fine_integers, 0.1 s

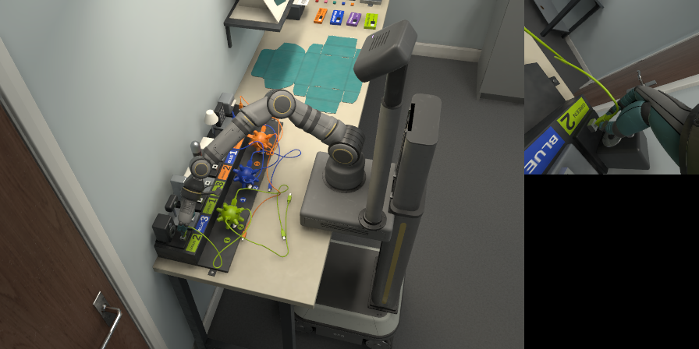R 508 366 126, 27 15 -95, -3 99 15, 2, tips 13 28 105, 13 49 106, 6 37 55. Base. Camera -69 1160 1491, 22 -60 -77, -96 -27 -7
50794,36565,12634,-149,28618,2237,208,1276,2838,10488,1309,4909,10617,573,3704,5464,0,0,0

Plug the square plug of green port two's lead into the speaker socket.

51060,36749,12712,-585,30426,669,0,1330,3604,10282,1431,4046,10323,570,3704,5476,8,-8,0
